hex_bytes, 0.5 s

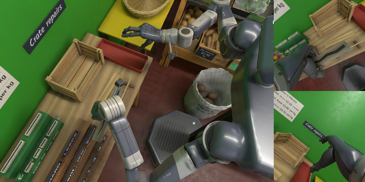R 28 767 579, -68 72 14, -71 -69 11, 96, tips 15 -12 123, 24 106 124, 7 106 125, -10 40 66, -21 39 60. L -69 831 246, 35 94 1, 89 -32 -34, 21, tips 17 -22 107, 17 -71 108, 7 -45 63, -10 -43 56, -22 -42 51. Camera 1883, 5 92 39, 100 -6 0

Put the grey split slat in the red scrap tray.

72763D6ED90F71E98C000800800800800800800800800800800800800800800800800800800800800800EF2800800800800800800800800800800800800800800800
